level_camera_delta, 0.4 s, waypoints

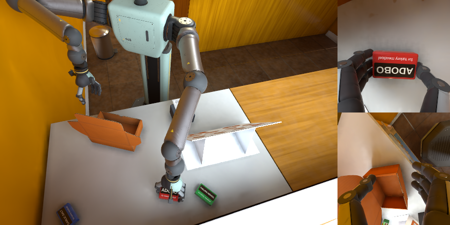R -393 764 617, -2 98 -22, 39 21 90, 75, tips 0 -47 145, 23 46 147, 0 46 147, -23 46 147. L 39 908 170, -4 97 -24, -99 0 17, 84, tips 0 53 145, 23 -49 147, 0 -48 146, -23 -48 147. Base. Camera 1713, 3 82 57, 100 -4 0

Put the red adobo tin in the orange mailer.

R500500500500500500501t500499500i500500500m500500500r500500500 L500450513490503497485t500467496i500521498m500521498r500519498 B500500500
